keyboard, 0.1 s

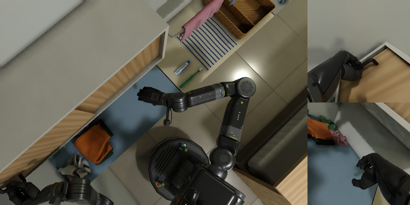R -35 1034 139, -25 97 8, -92 -26 29, 43, tips 15 18 125, 21 75 126, 4 76 126, -13 77 122, -28 79 109. L -474 708 -193, -83 1 56, 56 1 83, 0, tips 16 -44 122, 23 -53 124, 5 -53 123, -12 -55 121, -28 -60 109. Base. Camera 1179, 0 99 12, 100 0 0

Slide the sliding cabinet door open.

R> x1 L> d4 w3
